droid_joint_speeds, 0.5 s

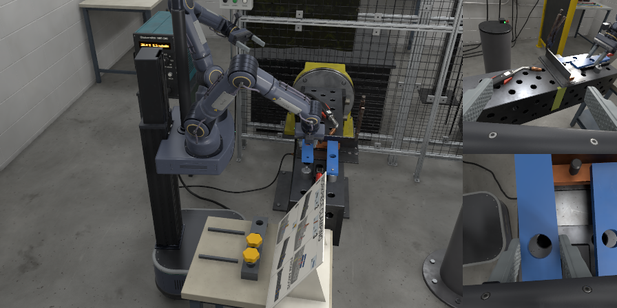R joints 14 31 11 98 2 50 88, 482 -171 208, 3 46 -89, 100 -8 0, 44. L joints 32 -24 -34 123 48 85 65, 263 339 426, 76 -57 -30, -58 -81 6, 110. Torso joints 520. Base. Camera 277 -1718 1177, -5 83 -55, 100 5 -2

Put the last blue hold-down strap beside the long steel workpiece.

[-0.01, 0.10, -0.03, 0.03, 0.01, -0.16, 0.05, 0.69, 0.00, 0.00, 0.00, 0.00, 0.00, 0.00, 0.00, 0.00, 0.000, 0.000, 0.000, 0.000]
